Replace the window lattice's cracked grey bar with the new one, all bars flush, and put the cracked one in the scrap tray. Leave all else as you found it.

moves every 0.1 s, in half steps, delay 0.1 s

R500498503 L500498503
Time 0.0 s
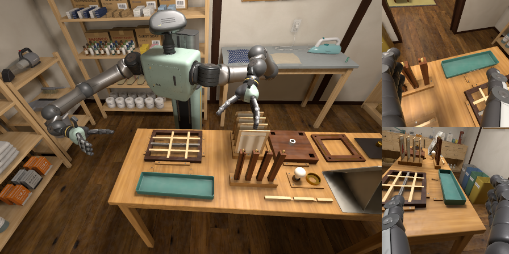C543 R387654394595510472475476406126t500425645i523574647m500574647r477574647e331646492 L538620387458550424411493545126t500576645i523426647m500426647r477426647e603627492

R500496503 L500496503
R500492503e501492498 L500490503e501492498
R500482503e501482498 L499482502e501482498
R500474503e501474498 L499476502e501474498
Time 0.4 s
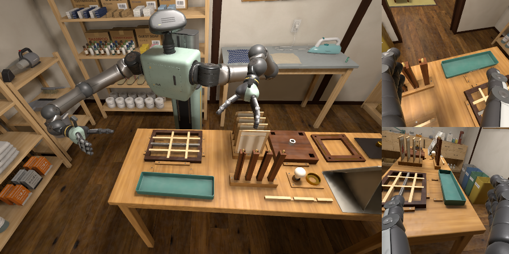C543 R386652394595510472475476406126t500425645i523574647m500574647r477574647e331644492 L538618387458550424411493545126t500576645i523426647m500426647r477426647e603626492

R500468503e501468498 L500470503e500468500
R500462503e501462498 L500460503e500462500
R500454503e500456497 L500454503e501456496
R500448503e500454497 L499448504e502452494
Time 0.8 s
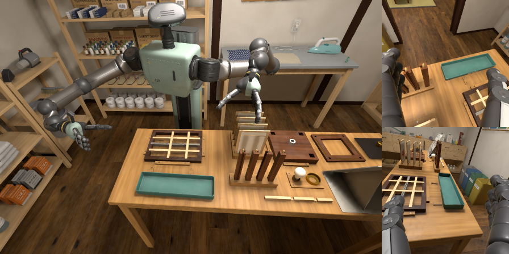C543 R387644394595510472475476406126t500425645i523574647m500574647r477574647e331636492 L538610387458550424411493545126t500576645i523426647m500426647r477426647e603618492

R500446503e500454497 L500446503e502452494
R499448502e500454497 L499448502e502452494
R499454502e500456497 L499454502e501456496
R500462503e501460498 L500462503e500460500
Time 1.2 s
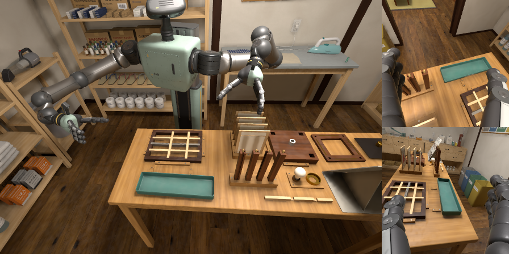C543 R386633394595510472475476406126t500425645i523574647m500574647r477574647e331627492 L538600387458550424411493545126t500576645i523426647m500426647r477426647e603607491

R500456503e501458498 L500456503e500456500
R500454503e501456498 L500454503e501456498
R500454503e500456497 L500454503e501456496
R500456503e501456498 L500456503e501458498
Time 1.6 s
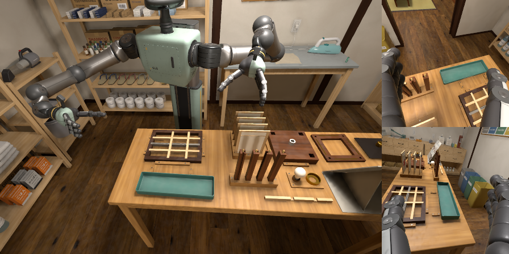C543 R387624394595510472475476406126t500425645i523574647m500574647r477574647e331617492 L538590387458550424411493545126t500576645i523426647m500426647r477426647e603598491

R500458503e501456498 L500456503e500456500
R500454503e501454498 L500454503e501454498
R500452503e500454497 L500452503e501454498
R500456503e500456497 L500456503e501456498
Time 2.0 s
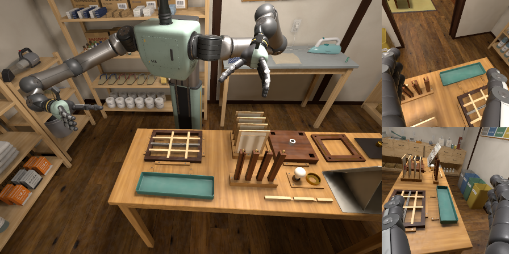C543 R387614394595510472475476406126t500425645i523574647m500574647r477574647e331608492 L538580387458550424411493545126t500576645i523426647m500426647r477426647e603588491

R500460503e501458498 L500460503e500458500
R499456502e501456498 L500456503e501456498
R499454502e500456497 L499454504e501456496
R500456503e500458497 L498456503e501458496
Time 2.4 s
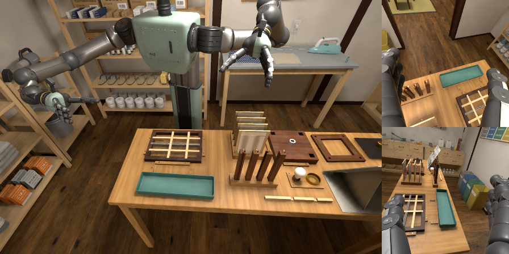C543 R386605394595510472475476406126t500425645i523574647m500574647r477574647e331598492 L538571387458550424411493545126t500576645i523426647m500426647r477426647e603579491

R500460503e501460498 L499460502e501460498
R500462503e501460498 L500462503e500462500
R500460503e501460498 L500460503e500460500
R500458503e501460498 L500458503e501458498
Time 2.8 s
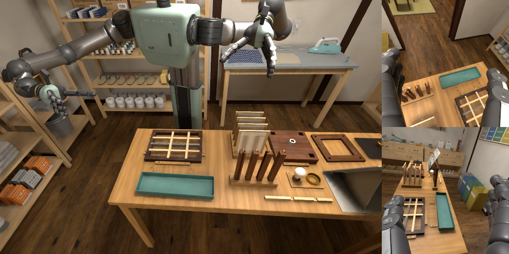C543 R387596394595510472475476406126t500425645i523574647m500574647r477574647e331590492 L538563387458550424411493545126t500576645i523426647m500426647r477426647e603571491

R500458503e501462498 L500458503e501460496
R500462503e501462498 L500462503e500464497
R500462503e501460498 L499460504e500462497
R500460503e501460498 L499460504e500460500
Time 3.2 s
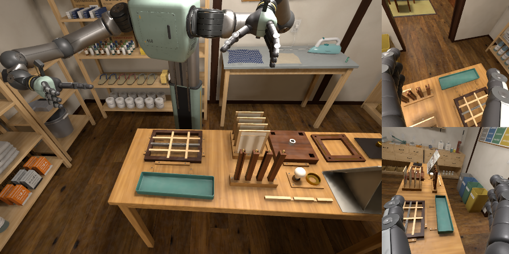C543 R387588394595510472475476406126t500425645i523574647m500574647r477574647e331581492 L538555387458550424411493545126t500576645i523426647m500426647r477426647e603562491

R499458504e501460498 L500458503e500458497
R499456504e501458498 L500458503e500458497
R500458503e501458498 L500458503e500458497
R500462503e501460498 L500462503e500460500
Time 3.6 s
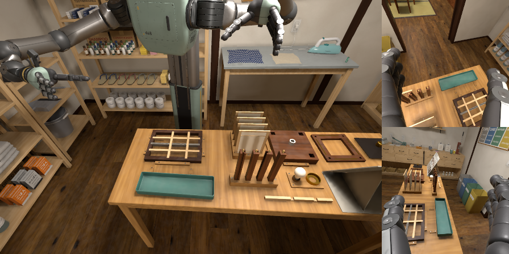C543 R387579394595510472475476406126t500425645i523574647m500574647r477574647e331572492 L538546387458550424411493545126t500576645i523426647m500426647r477426647e603553491

R500468503e501462498 L500468503e499464502
R500476503e501468498 L499476504e499472502
R500484503e501480498 L499484504e500482500
hold
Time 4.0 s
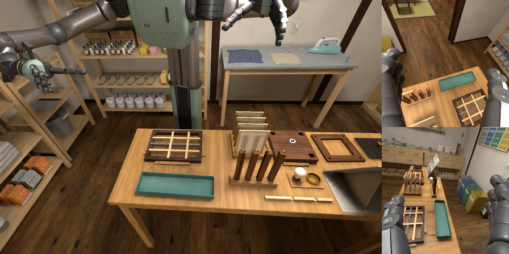C543 R387574394595510472475476406126t500425645i523574647m500574647r477574647e331566492 L538541387458550424411493545126t500576645i523426647m500426647r477426647e603548492

L499496502
hold
hold
hold
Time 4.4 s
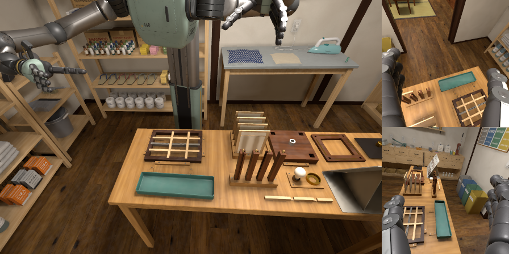C543 R387574394595510472475476406126t500425645i523574647m500574647r477574647e331566492 L538541387458550424411493545126t500576645i523426647m500426647r477426647e603548492

hold
B497505497
B491514492
B484524485
B477534479
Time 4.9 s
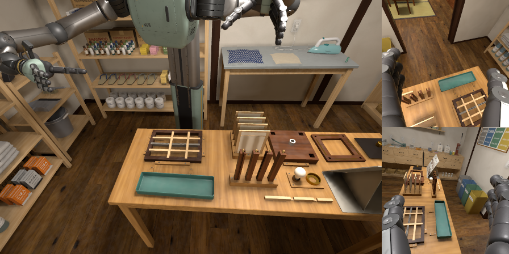C543 R387575396595510470473476407126t500425645i523574647m500574647r477574647e337566497 L538540386457550425412494547126t500576645i523426647m500426647r477426647e608548490

B472542474
B468548471
B467552469
B466554467
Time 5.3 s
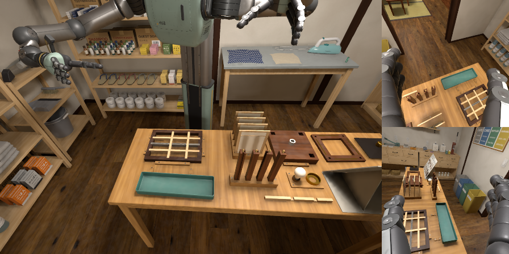C543 R402574407592510463466475409126t500425645i523574647m500574647r477574647e360566512 L553540386451550429416493553126t500576645i523426647m500426647r477426647e630548482

B467552467
B468550469
B471545472
B475537477
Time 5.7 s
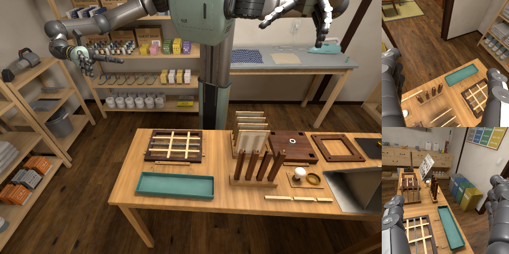C543 R418574417588510454457476413126t500425645i523574647m500574647r477574647e385566525 L566541381444550434421493561126t500576645i523426647m500426647r477426647e651547471

B481528483
L491496506 B488518489
B495507495
hold
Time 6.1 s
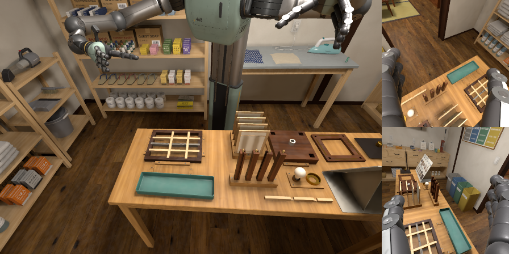C543 R428573422586511450453476415126t500425645i523574647m500574647r477574647e396566531 L574541379441550437424493565126t500576645i523426647m500426647r477426647e660547466

hold
hold
hold
hold
